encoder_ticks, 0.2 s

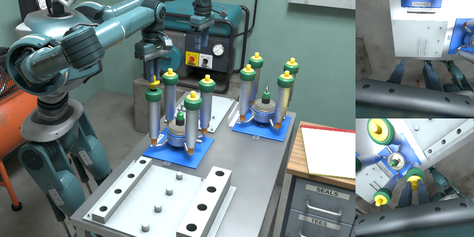R joints 121 35 -96 110 -62 92 -72, 376 -105 283, 0 1 -100, -55 -84 -1, 14. L joints 112 50 -94 92 105 -101 19, 479 271 272, 1 -1 -100, -40 -92 0, 42. Torso joints 447. Base. Camera 650 -1209 783, -15 86 -49, 98 18 2
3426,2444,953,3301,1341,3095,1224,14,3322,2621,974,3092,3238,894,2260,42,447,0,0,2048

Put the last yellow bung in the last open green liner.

3412,2448,945,3321,1318,3077,1234,0,3322,2622,974,3092,3238,894,2260,42,447,0,0,2048
